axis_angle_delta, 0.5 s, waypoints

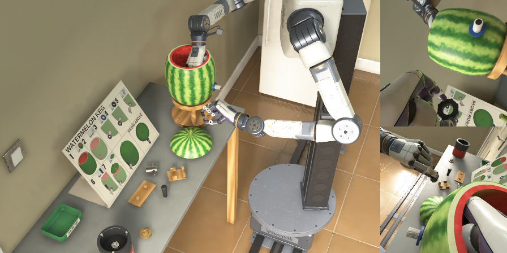R 427 31 232, -31 7 -95, 43 90 -8, 0, tips 6 37 123, 18 51 125, 6 45 63, -10 43 56, -21 42 51. L 420 224 201, 86 -8 -50, -31 70 -64, 19, tips 15 -23 124, 15 -69 125, 6 -45 63, -10 -42 56, -22 -41 51. Base. Camera 323 1679 1593, 8 -71 -70, -100 -6 -5

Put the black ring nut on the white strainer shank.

right position: 0.0 0.0 0.0; rotation: -0.10 -0.86 0.50 0.3; thumb: 0.4 1.8 -0.7; index: 0.2 -1.5 -0.6; middle: 0.0 0.0 0.0; ring: -0.1 0.0 0.0; little: 0.0 0.0 0.0
left position: -6.6 -10.9 -0.1; rotation: 0.65 -0.27 -0.71 34.7; gripper: 0.4; thumb: 0.1 -1.7 -0.4; index: 0.2 1.6 -0.4; middle: 0.0 0.1 0.0; ring: 0.0 0.0 0.0; little: 0.1 0.1 0.1
base: 0.0 0.0 0.0
